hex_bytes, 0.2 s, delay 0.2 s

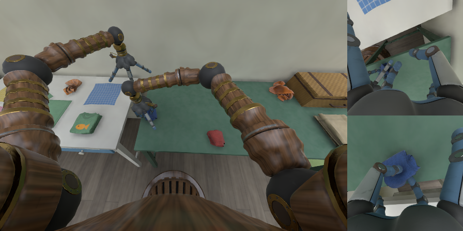R -188 710 482, 16 98 8, -87 18 -45, 25, tips 0 -23 178, 135 0 166, 0 21 178, -136 0 166. L -316 569 719, 0 100 0, -34 0 94, 36, tips 0 28 179, 146 0 157, 0 -28 179, -146 0 157. Base. Head 0 56. Camera 1558, 0 83 55, 100 0 0

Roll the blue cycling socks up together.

7FF75E6C071A7ED7FDDE28008008008178007EC800800800800800800800800800800800800D05800800800800800800800800800800800800800800800800800
